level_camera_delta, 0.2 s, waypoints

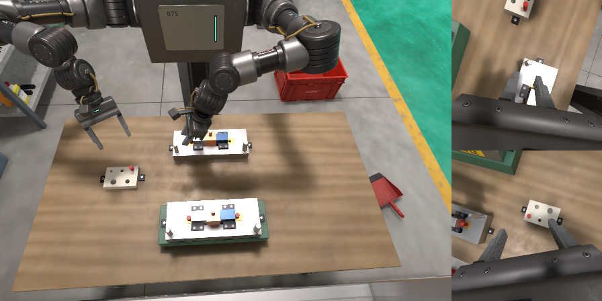R -330 668 415, 28 87 -42, -83 0 -55, 80. L -111 697 443, -43 90 -7, -17 -1 99, 30. Camera 836, 3 87 49, 100 -3 0

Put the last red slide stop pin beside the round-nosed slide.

R445492503500500500499 L446510480498493504500
